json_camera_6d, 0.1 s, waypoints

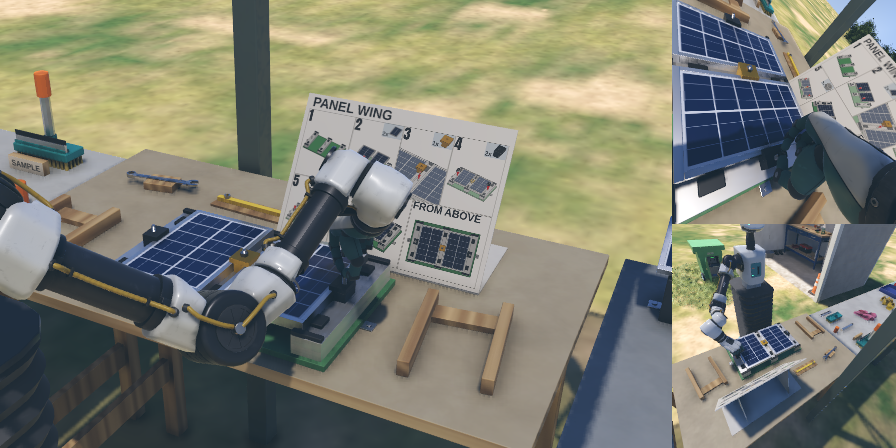R 15 84 1390, -3 89 46, -33 -45 83, 3, tips 17 33 107, 20 57 108, 6 45 62, -10 43 56, -22 42 51. Base. Camera 811, 2 -88 -47
{"arm": {"position": [0.015, 0.084, 1.390], "rotation": [-0.944, 0.129, -0.304, -0.329, -0.446, 0.832], "gripper": 0.003, "thumb": [0.017, 0.033, 0.107], "index": [0.020, 0.057, 0.108], "middle": [0.006, 0.045, 0.062], "ring": [-0.010, 0.043, 0.056], "little": [-0.022, 0.042, 0.051]}, "base": [0.000, 0.000, 0.000]}

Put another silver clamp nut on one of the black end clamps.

{"arm": {"position": [0.014, 0.085, 1.391], "rotation": [-0.944, 0.140, -0.299, -0.330, -0.447, 0.832], "gripper": 0.000, "thumb": [0.018, 0.039, 0.104], "index": [0.020, 0.049, 0.104], "middle": [0.007, 0.045, 0.063], "ring": [-0.010, 0.043, 0.056], "little": [-0.021, 0.041, 0.053]}, "base": [0.000, 0.000, 0.000]}
